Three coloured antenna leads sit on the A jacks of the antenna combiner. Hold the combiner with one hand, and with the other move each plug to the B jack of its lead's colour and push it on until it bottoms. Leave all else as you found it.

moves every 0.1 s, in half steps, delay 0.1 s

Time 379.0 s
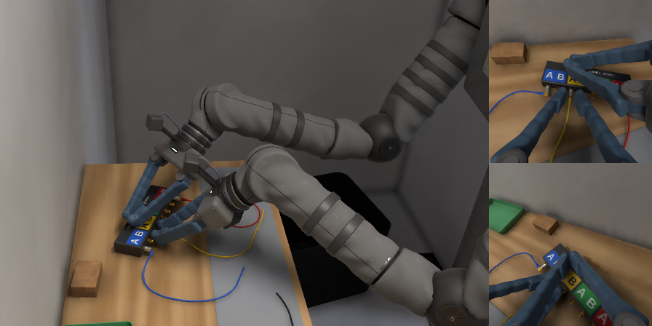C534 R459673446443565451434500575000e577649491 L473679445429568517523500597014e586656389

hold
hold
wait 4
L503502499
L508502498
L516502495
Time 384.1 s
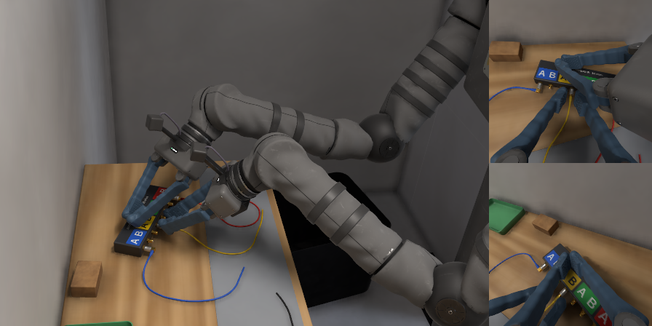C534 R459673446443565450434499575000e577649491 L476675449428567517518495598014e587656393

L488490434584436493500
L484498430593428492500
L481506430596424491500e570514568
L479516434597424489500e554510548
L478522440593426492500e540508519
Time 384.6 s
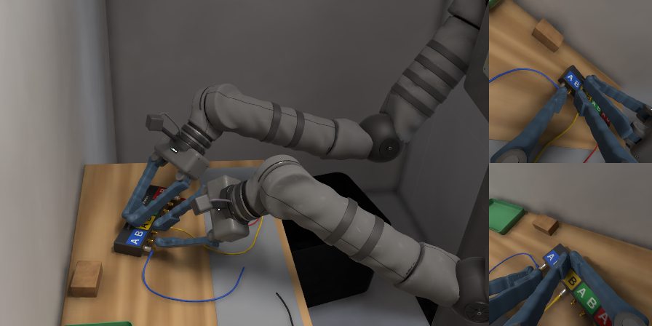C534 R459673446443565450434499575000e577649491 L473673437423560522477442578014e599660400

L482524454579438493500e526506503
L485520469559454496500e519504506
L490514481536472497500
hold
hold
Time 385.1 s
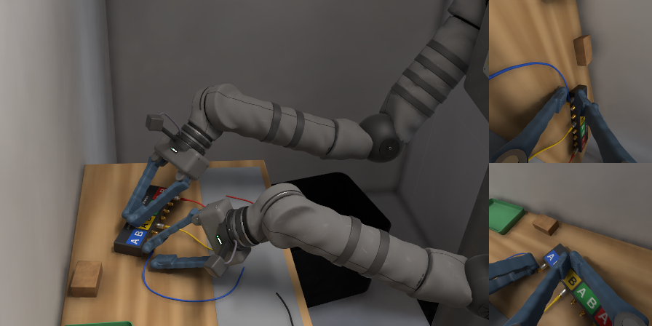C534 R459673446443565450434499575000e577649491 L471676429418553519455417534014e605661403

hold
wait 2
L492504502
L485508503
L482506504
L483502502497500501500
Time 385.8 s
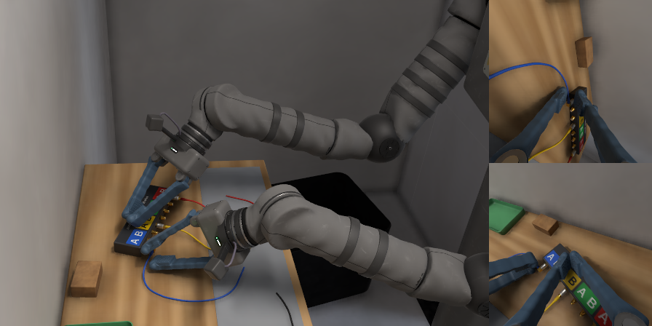C534 R459673446443565450434499575000e577649491 L470677429417553519454417532014e604661404

L489494503490506501500
L494486503482510504500
L501486503481512506500
L506490501484512505500
L502504501
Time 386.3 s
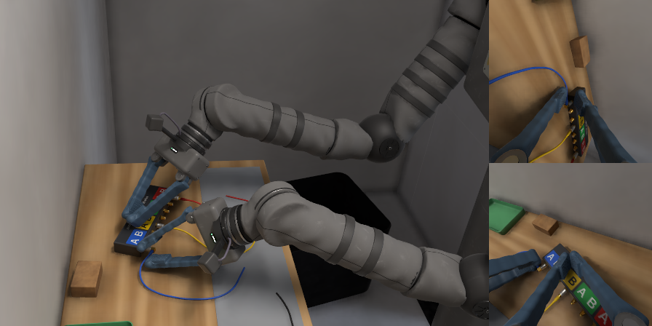C534 R459673446443565450434499575000e577649491 L469676430417553518456419539015e602661403

L495516502495504502500
L486516504496502500500
L483506506492506502500
L484494507471520507500
L489486512444536515500
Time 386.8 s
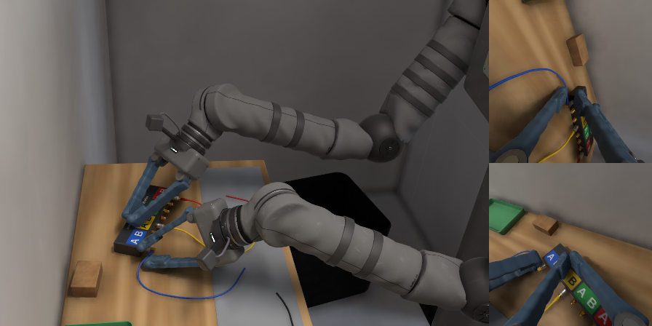C534 R459673446443565450434499575000e577649491 L468677430417553518459421545014e602661401

L490482518420552520500
L495480522405562523500
L499484527404564525500
R504544497 L501490528412560523500
L499496522438544516500
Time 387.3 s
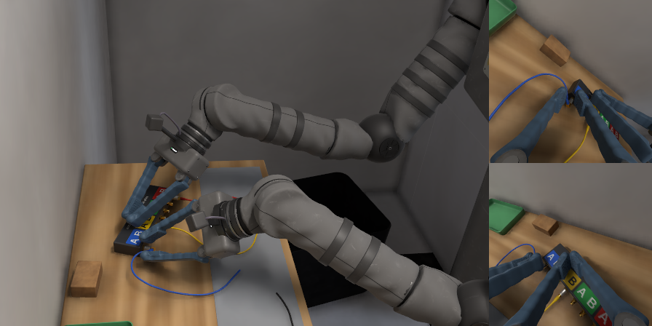C534 R459673446443565450434499575000e577649491 L468674432417554517487451586015e596659386

hold
L495502513
L494502511495506502500
hold
R503544499
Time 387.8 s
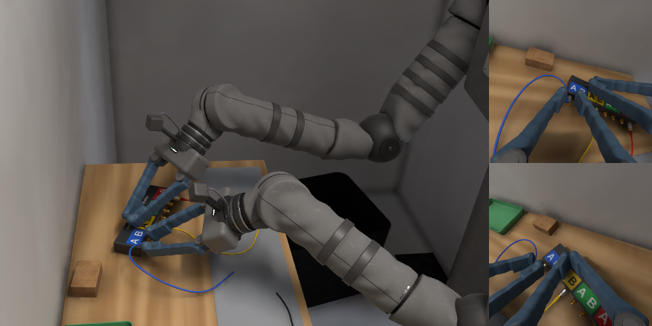C534 R459673446443565451434499575000e577649491 L469673434417553518506477597015e592658379

hold
L493504505505500498500
L498502495526486494500
L504502484552468488500
L504508480579452482500e549522561
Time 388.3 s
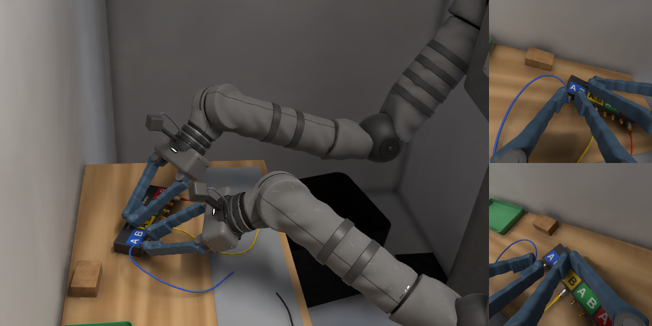C534 R459673446443565451434499575000e577649491 L469673434417553518505475597014e592658379

L500516479595440477500e552520583
L492524482599436477500
L485528485594438479500
L482522492566456484500
L481510497532478492500
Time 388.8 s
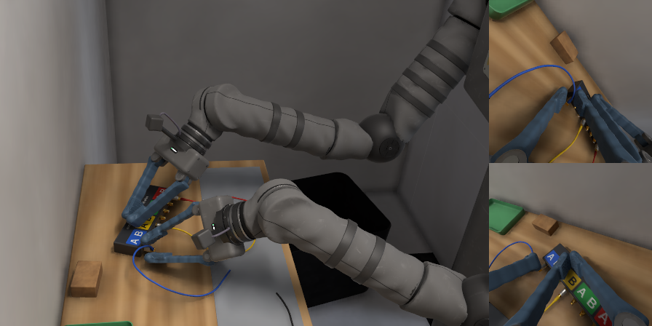C534 R459673446443565450434499575000e577649491 L469675431417553519469428562014e601661394

L485496506486508501500
L492486511449532511500
L499482515421550518500
L502484517405560523500
L506492519405562523500
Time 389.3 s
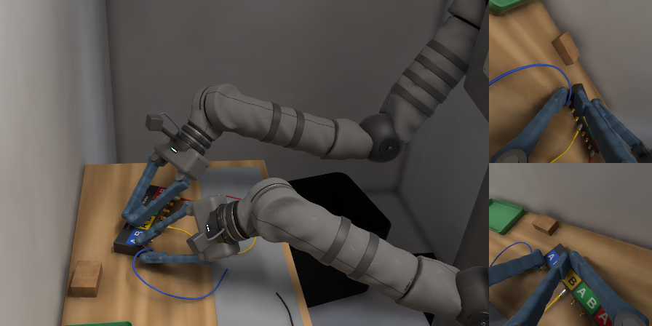C534 R459673446443565450434499575000e577649491 L467675432417553519471432567014e598660394

L507496520412558520500
L507502516438542514500
hold
hold
hold
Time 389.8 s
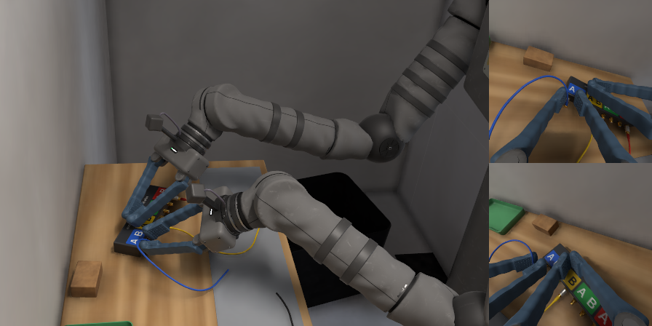C534 R459673446443565450434499575000e577649491 L468673435417553518506475597015e591657379

hold
hold
L498504499500504500500
L498504499501506503500
L495496509502512505500e485488460
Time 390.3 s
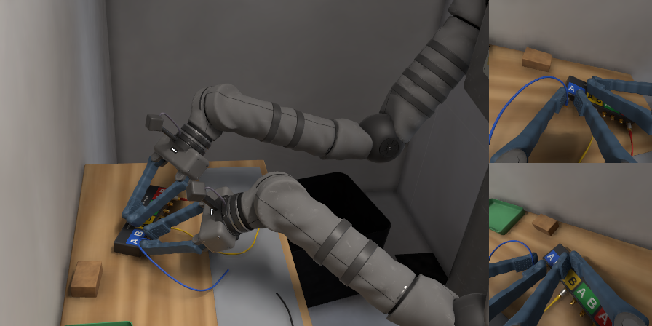C534 R459673446443565450434499575000e577649491 L469674435417553519508477597014e591657378

L492480532501516510500e435450407
L494488527502516508500e388398352
L500510496501512503500e369358328
L503528474500510500500e381350350
L503530465499510497500e401356389
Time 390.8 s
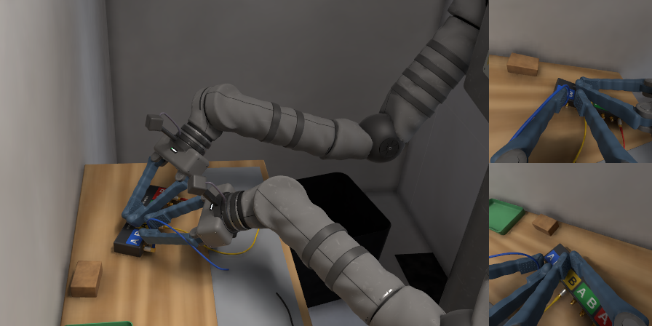C534 R459673446443565450434499575000e577649491 L468672439416548527518477596014e578646360

L501528469499508497500e426382427
L501528478e451422460
L498526487e473458483
L498520495
hold
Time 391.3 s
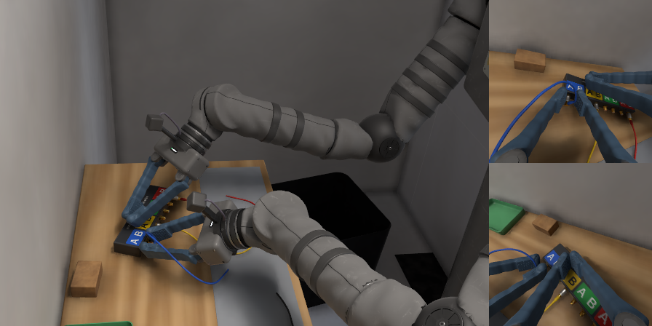C534 R459673446443565450434499575000e577649491 L469675435417548530522477595015e565626346

L497514496499500497485
L497512496
hold
hold
hold
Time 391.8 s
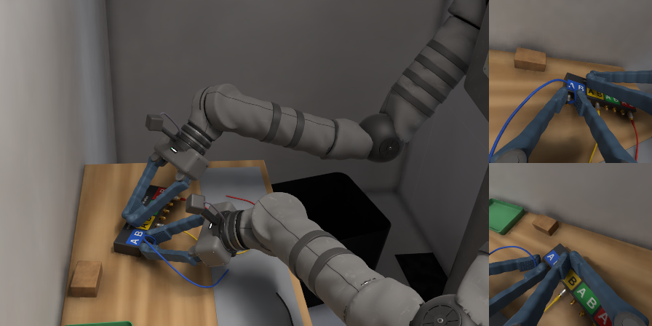C534 R459673446443565450434499575000e577649491 L469676434418548530522477595007e564625345

hold
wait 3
L503506499
L508504498
L516502495
L523502496
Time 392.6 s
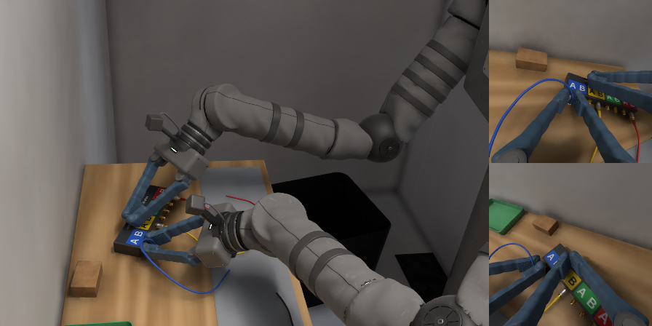C534 R459673446443565450434500575000e577649491 L469676434418548530522477595005e564625345

L525504509
L519502524
L505500532
L500498530
hold
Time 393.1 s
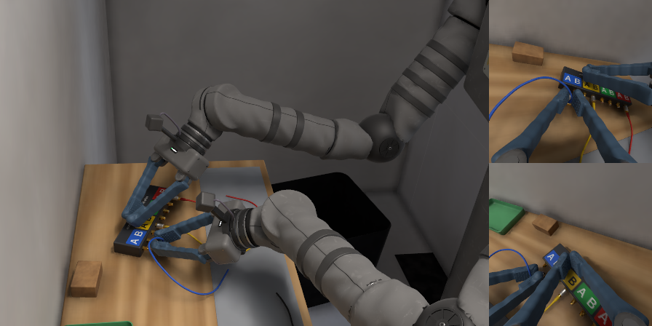C534 R459673446443565450434499575000e577649491 L472676437418549530522477595005e565626345

hold
L496500503
hold
hold
L489502503
L484502505
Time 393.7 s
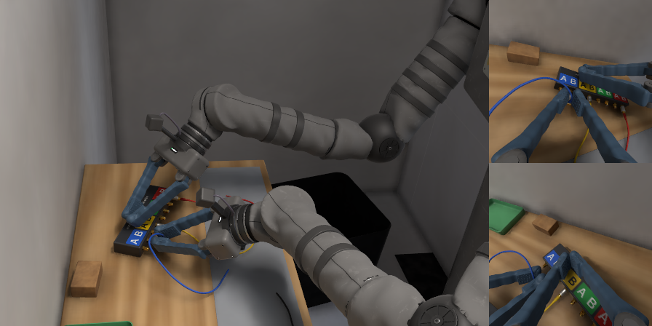C534 R459673446443565450434499575000e577649491 L472676439418549530522477595005e564626347

L484502505
hold
hold
hold
R505544498 L489502503
L485504503
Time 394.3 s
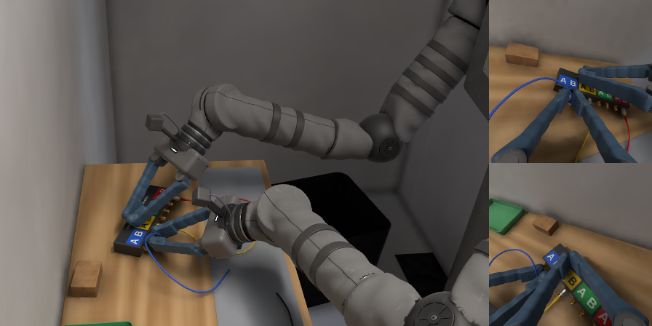C534 R459673446443565450434499575000e577649491 L471676439418549530521477595005e563626348

L480504503
L477502505
L477502505
hold
hold
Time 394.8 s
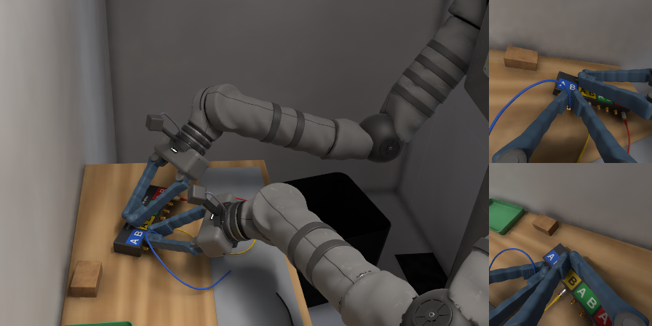C534 R459673446442565451434499575000e577649491 L469675439418549530521477595000e563626349

hold
hold
hold
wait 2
L501510503489500503510e489494508
R503544499 L505510503479500505506e484490512
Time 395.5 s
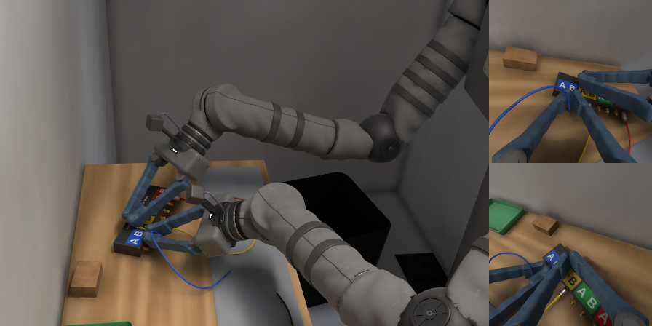C534 R459673446442565451434499575000e577649491 L468675439418549530521477595000e562626349

L506510501479500505500
hold
L499506497493500501500
L498504499
hold
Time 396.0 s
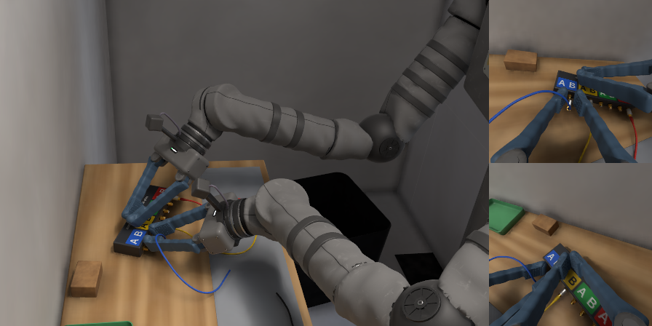C534 R459673446443565450434499575000e577649491 L469676440417549525522487597012e560625351

hold
hold
hold
hold
hold
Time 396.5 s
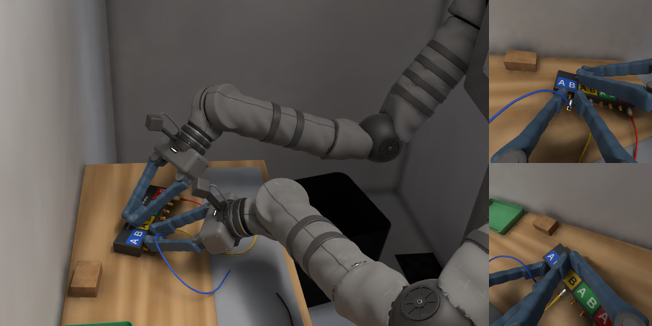C534 R459673446443565450434499575000e577649491 L469676440417550525522488597012e560624351

hold
L498502499499502502503
L501502503492504510500
L504504505487508520500
L506510506486510526500
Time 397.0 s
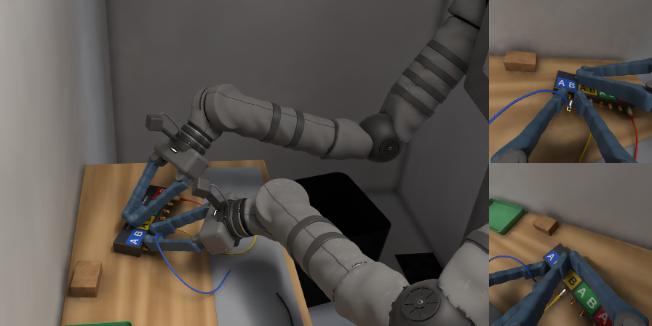C534 R459673446443565450434499575000e577649491 L469676440416549525523489597012e560625351

L507514504490512526500
L504512500494510519500
hold
L498504499499502506500
hold
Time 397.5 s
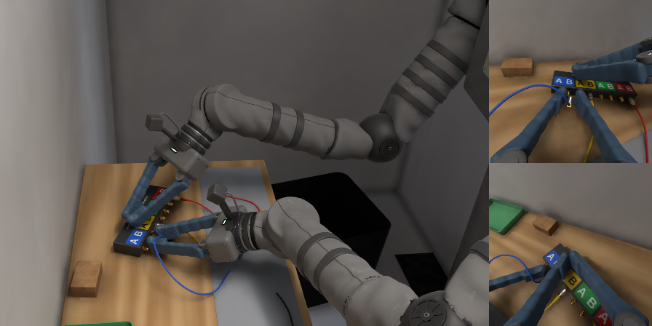C534 R459673446443565450434499575000e577649491 L471678440412538528530500595015e564629351

hold
hold
L497502501500500500485
hold
hold
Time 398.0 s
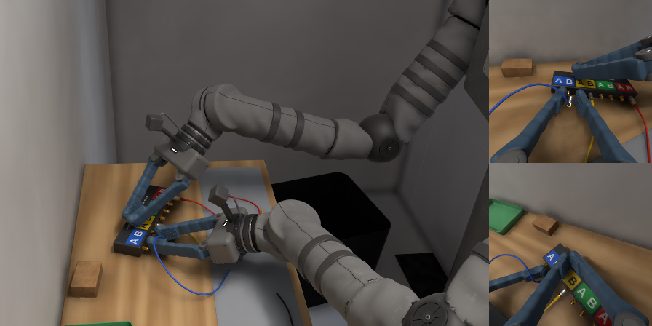C534 R459673446443565450434499575000e577649491 L471678441411537528530500595015e565630351

L498502499
hold
hold
hold
hold
L499494497500496496500
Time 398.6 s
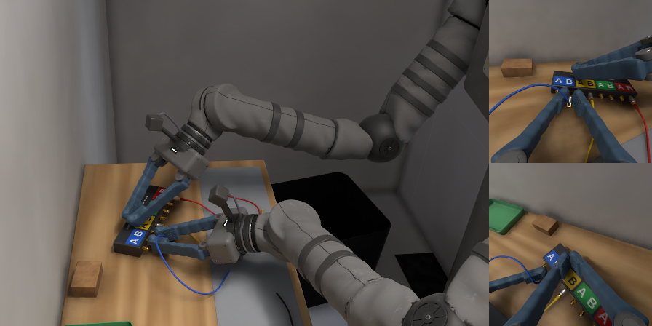C534 R459673446443565450434499575000e577649491 L471678441411537528530500595008e565630351

L498484495503490490500
L496472491504484484500
L492466486506480481500
L477466480506478476500
L463470475508478473500
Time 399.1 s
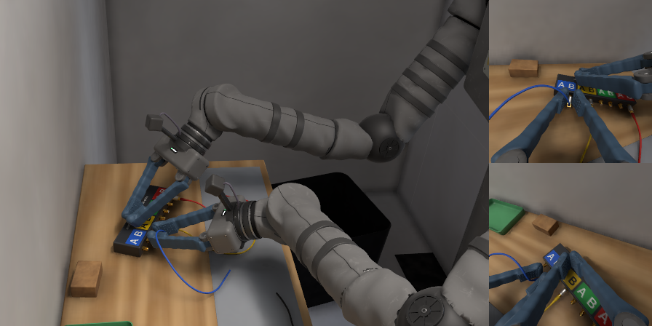C534 R459673446443565450434499575000e577649491 L470673439412543522522496597008e563627351

L458482477507482474500
L460492482507488479500e491500516
L462492499506494485500e527558538
L465500492507494488500e571614562
L470510488506494489500e590632581
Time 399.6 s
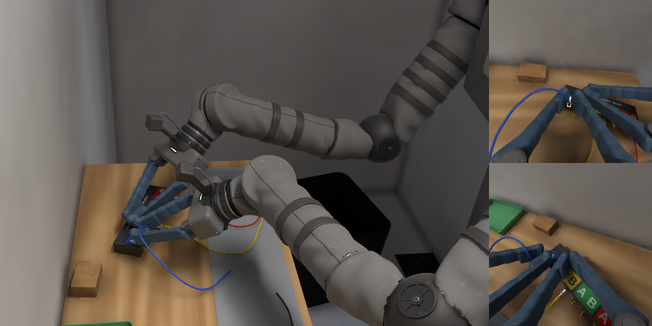C534 R459673446443565450434499575000e577649491 L463670436418555516512489599008e559625354

L477522476507494492500e595622584
L487526474e574586566
Le546550541
L497512489
hold
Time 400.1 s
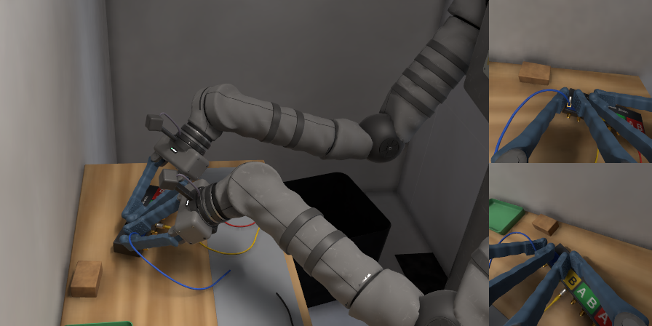C534 R459673446443565450434499575000e577649491 L460672434420558516509484598008e573645367

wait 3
L497504501501500498510
L497504501501500498505
hold
hold
L498502499501500503500
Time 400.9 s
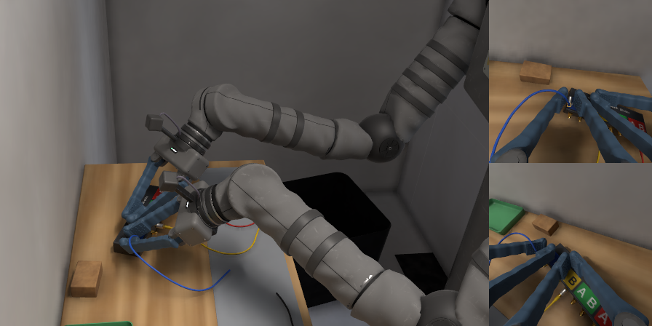C534 R459673446443565450434499575000e577649491 L460673433420558516509484598018e574646368

L502500501507500513500
L507500499513500523500
L509502500513500523500
hold
hold
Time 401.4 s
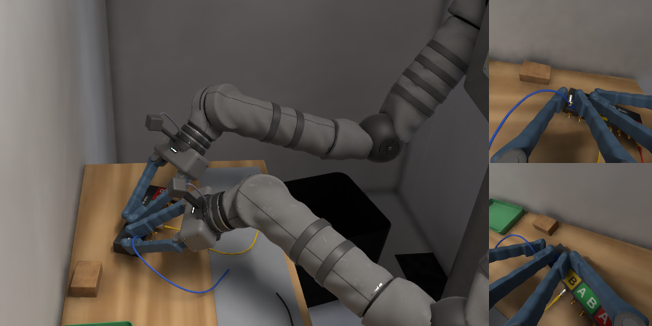C534 R459673446443565450434499575000e577649491 L461673434416550519510481598013e580649368

hold
hold
hold
L498502499504500514500
L499500497508502527500
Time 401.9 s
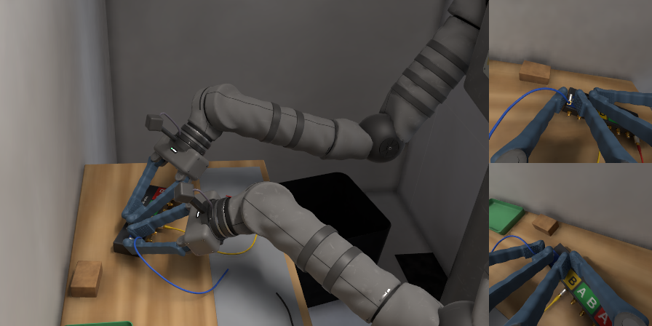C534 R459673446443565450434499575000e577649491 L462673434414547519511479597013e582651368

L502502496510502540500
L502498496510502544500
L504500497509500542500
L505502498509500537500
L505504498506500526500
